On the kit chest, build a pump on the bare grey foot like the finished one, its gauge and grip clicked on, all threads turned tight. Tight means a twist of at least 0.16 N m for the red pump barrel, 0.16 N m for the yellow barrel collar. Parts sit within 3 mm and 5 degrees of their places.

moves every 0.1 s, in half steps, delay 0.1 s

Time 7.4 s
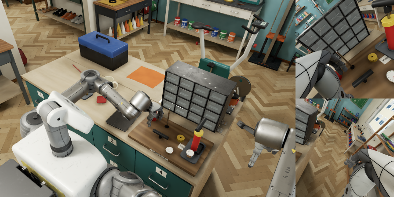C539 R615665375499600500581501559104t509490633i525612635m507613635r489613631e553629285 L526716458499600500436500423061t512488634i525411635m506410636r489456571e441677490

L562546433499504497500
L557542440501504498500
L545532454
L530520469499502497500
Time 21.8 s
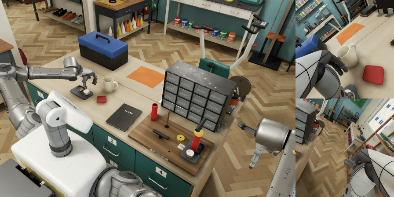C539 R614664374499600500581500559104t509490633i525612635m507613635r489613631e553629285 L421725552500600500443500418053t513483634i526414636m507414635r489457571e334665482

L591482453500484500500e552516539
L591480453499484497500e560516541
L592480451498484499500
L592480451500484500500
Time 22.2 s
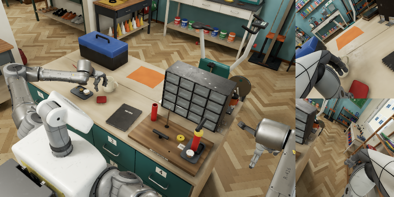C539 R615664375499600500581500559104t509490633i525612635m507613635r489613631e553629285 L441721542500600500454500411054t513484634i526414636m507414635r489457571e346669490

L591482453500484500500
L591482453500484500500
L591482453500484500500
L589480452500484500500e601504531
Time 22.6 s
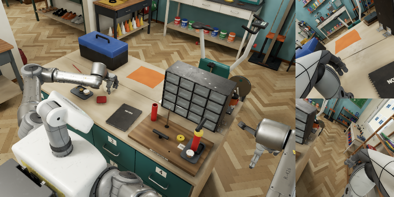C539 R615665375499600500581501559104t509490633i525612635m507613635r489613631e553629285 L461718532500600500466500406054t513484634i526414636m507414635r489457571e365673499

L588480454500486500500e605498524
L588480454500486500500e608500519
L588480454500484500500e613500513
L591482453500484500500e617498505
